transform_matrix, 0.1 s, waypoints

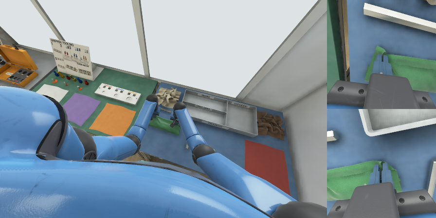R 502 40 22, 0 0 -100, -3 -100 0, 7. L 509 222 24, 0 0 -100, -2 -100 0, 2. Base. Camera 95 20 896, 49 15 -86, 29 -96 0
right matrix: 1.000 -0.026 0.001 0.502 -0.026 -1.000 0.001 0.040 0.001 -0.001 -1.000 0.022; gripper: 0.007
left matrix: 1.000 -0.025 0.000 0.509 -0.025 -1.000 -0.001 0.222 0.000 0.001 -1.000 0.024; gripper: 0.002
base: 0.000 0.000 0.000

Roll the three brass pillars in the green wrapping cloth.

right matrix: 1.000 -0.024 0.008 0.503 -0.024 -1.000 0.000 0.038 0.008 0.000 -1.000 0.020; gripper: 0.020
left matrix: 1.000 -0.025 0.007 0.510 -0.025 -1.000 -0.001 0.223 0.007 0.000 -1.000 0.021; gripper: 0.020
